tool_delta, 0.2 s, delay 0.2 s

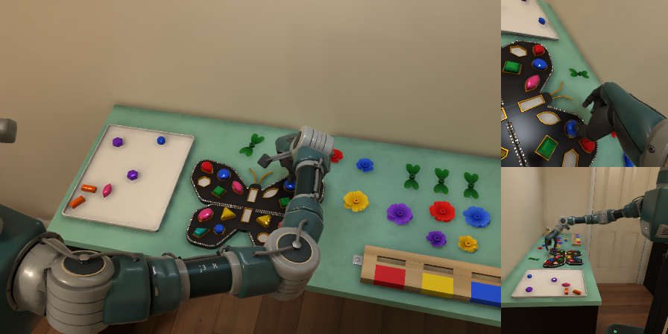R 44 1144 967, -1 100 3, -33 -3 94, 22, tips 15 21 124, 15 73 125, 7 43 73, -10 41 63, -22 40 57. Base. Camera 1967, -3 76 65, 100 4 0

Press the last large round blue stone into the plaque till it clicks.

R501499513500500500499t500500500i500499500m500501500r500500501l501500502 B500500500
